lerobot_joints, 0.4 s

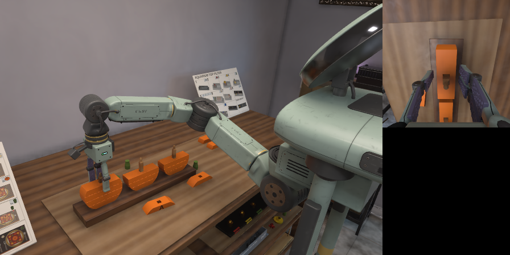R joints 5 109 -83 81 -72 99 -9, 669 344 120, 0 0 -100, 100 -3 0, 56. Torso joints 590. Base. Camera -35 686 654, 63 -66 -41, -71 -71 6
{"j1.pos": 5.2, "j2.pos": 108.9, "j3.pos": -83.4, "j4.pos": 81.4, "j5.pos": -71.9, "j6.pos": 99.0, "j7.pos": -9.3, "grip.pos": 47, "t1.pos": 589.7, "forward.pos": 0.0, "left.pos": 0.0, "turn_left.pos": 0.0}

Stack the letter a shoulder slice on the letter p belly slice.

{"j1.pos": 4.8, "j2.pos": 110.0, "j3.pos": -82.7, "j4.pos": 80.2, "j5.pos": -71.2, "j6.pos": 100.2, "j7.pos": -9.8, "grip.pos": 47, "t1.pos": 589.7, "forward.pos": 0.0, "left.pos": 0.0, "turn_left.pos": 0.0}
